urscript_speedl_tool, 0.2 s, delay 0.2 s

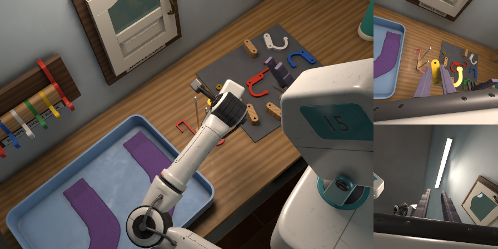R 172 981 707, -47 -88 10, -53 37 77, 30. L 5 1012 606, -10 83 55, 53 -43 73, 23. Base. Camera 1331, -7 88 47, 100 8 0

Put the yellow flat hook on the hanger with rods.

speedl(in_tool([0.002, 0.001, -0.002, 0.00, 0.00, 0.00]), a=5) # right
rq_move(195) # right
speedl(in_tool([0.009, -0.104, 0.040, 0.36, 0.45, 0.79]), a=5) # left
rq_move(254) # left
set_base([0.000, 0.000, 0.00])
